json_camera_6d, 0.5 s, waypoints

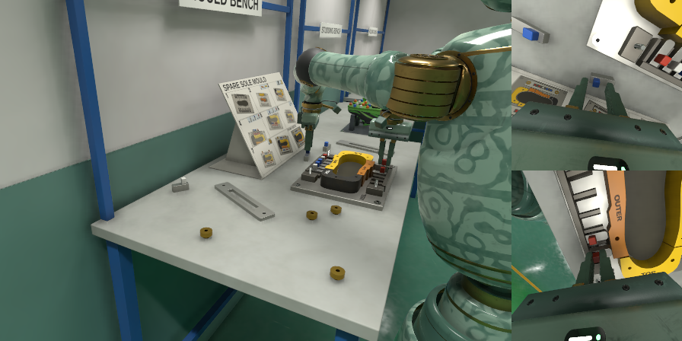R 392 -30 1044, -2 93 36, -89 -19 42, 12. L 187 -89 1217, -3 93 36, -28 34 -90, 33. Base. Camera 409, 3 -93 -37
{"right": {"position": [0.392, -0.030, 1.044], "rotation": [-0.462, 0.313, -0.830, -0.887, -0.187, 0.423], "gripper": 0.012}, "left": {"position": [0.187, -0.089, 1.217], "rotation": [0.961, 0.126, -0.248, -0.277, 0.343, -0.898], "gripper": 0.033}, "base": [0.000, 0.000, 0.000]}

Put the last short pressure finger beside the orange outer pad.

{"right": {"position": [0.392, -0.016, 1.049], "rotation": [-0.462, 0.319, -0.827, -0.887, -0.184, 0.424], "gripper": 0.000}, "left": {"position": [0.187, -0.075, 1.223], "rotation": [0.960, 0.127, -0.248, -0.277, 0.344, -0.897], "gripper": 0.032}, "base": [0.000, 0.000, 0.000]}
